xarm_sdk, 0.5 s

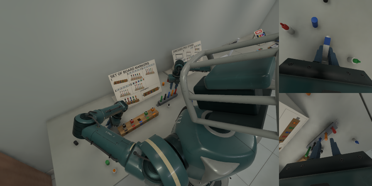R 462 -305 126, 0 0 -100, -48 -88 0, 30. L 481 272 28, 12 56 -82, 98 -21 0, 18. Base. Camera -17 331 811, 59 -38 -71, -54 -84 0
right.set_servo_cartesian([462.5, -304.7, 125.9, -180.0, -0.3, -28.4])
right.set_gripper_position(232)
left.set_servo_cartesian([481.3, 272.3, 28.2, -179.7, -35.1, 77.6])
left.set_gripper_position(140)
base.move(0.0, 0.0, 0.0)

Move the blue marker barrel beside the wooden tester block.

right.set_servo_cartesian([462.3, -304.7, 126.1, -180.0, -0.3, -28.4])
left.set_servo_cartesian([481.4, 272.4, 16.6, -180.3, -34.8, 78.4])
left.set_gripper_position(103)
base.move(-0.1, 0.0, 0.0)
